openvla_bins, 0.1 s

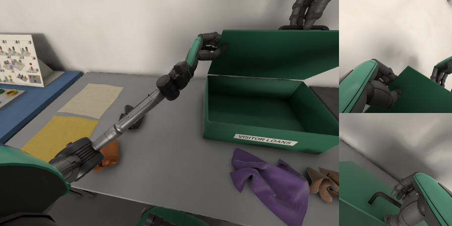R 344 -238 336, 2 77 64, 20 -63 75, 39, tips 14 15 125, 21 69 126, 4 69 125, -12 69 122, -27 71 109. L 171 -211 403, 98 -16 9, 17 98 -5, 0, tips 16 -42 122, 21 -56 124, 4 -58 124, -13 -58 121, -28 -60 110. Base. Head 19 40. Camera 479, -5 -67 -74

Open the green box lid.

128 122 124 128 128 128 108 128 132 128 128 128 128 128 128 128 128 128 128 128 128 128 128 128 128 128 128 128 0 128 128 128 128 128 128 128 128 128 128 128 128 128 129 128 128 128 128 128 128
